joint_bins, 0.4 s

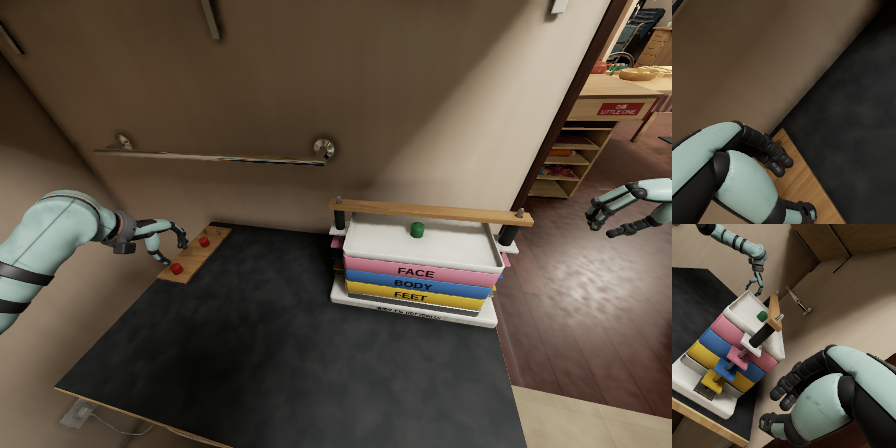R joints 73 64 -24 58 155 -109 -30, 623 -315 197, 5 34 -94, 21 91 35, 14, tips 13 26 105, 18 53 105, 3 53 105. L joints 17 72 20 100 95 -88 32, 521 499 100, 0 0 -100, -100 3 0, 38, tips 13 -14 105, 18 -64 105, 4 -64 106. Torso joints 132. Base. Head 14 24. Camera 233 23 486, 74 22 -64, 23 -97 -7

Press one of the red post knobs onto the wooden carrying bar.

128 128 128 128 128 128 128 45 128 128 128 128 128 128 128 128 128 136 110 126 90 117 140 86 119 128 128 128 128 128 128 128 128 128 128 128 128 128 128 128
